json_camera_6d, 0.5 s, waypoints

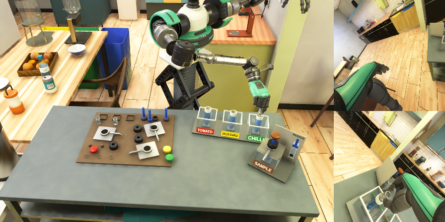R 444 -9 1292, 6 88 47, 27 44 -85, 9, tips 15 30 124, 15 62 125, 7 45 63, -10 42 56, -22 42 51. L 682 -554 1477, 1 77 64, -65 -48 59, 96, tips 15 12 123, 21 -106 124, 4 -106 125, -13 -107 122, -28 -104 102. Base. Camera 985, -1 -77 -64
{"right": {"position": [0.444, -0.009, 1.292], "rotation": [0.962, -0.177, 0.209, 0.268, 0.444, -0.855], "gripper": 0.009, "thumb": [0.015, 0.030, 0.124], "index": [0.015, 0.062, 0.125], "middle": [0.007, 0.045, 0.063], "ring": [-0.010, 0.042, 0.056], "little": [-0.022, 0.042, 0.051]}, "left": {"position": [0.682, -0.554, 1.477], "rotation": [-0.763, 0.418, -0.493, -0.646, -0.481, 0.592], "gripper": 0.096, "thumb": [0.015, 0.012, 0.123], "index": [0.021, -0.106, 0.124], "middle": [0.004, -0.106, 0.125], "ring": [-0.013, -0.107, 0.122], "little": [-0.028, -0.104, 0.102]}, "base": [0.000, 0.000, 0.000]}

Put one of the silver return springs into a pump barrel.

{"right": {"position": [0.445, -0.002, 1.295], "rotation": [0.961, -0.178, 0.214, 0.277, 0.543, -0.793], "gripper": 0.000, "thumb": [0.016, 0.043, 0.120], "index": [0.017, 0.049, 0.120], "middle": [0.007, 0.045, 0.063], "ring": [-0.010, 0.042, 0.056], "little": [-0.021, 0.041, 0.052]}, "left": {"position": [0.682, -0.554, 1.477], "rotation": [-0.763, 0.418, -0.493, -0.646, -0.481, 0.592], "gripper": 0.096, "thumb": [0.015, 0.012, 0.123], "index": [0.021, -0.106, 0.124], "middle": [0.004, -0.106, 0.125], "ring": [-0.013, -0.107, 0.122], "little": [-0.028, -0.104, 0.102]}, "base": [0.000, 0.000, 0.000]}
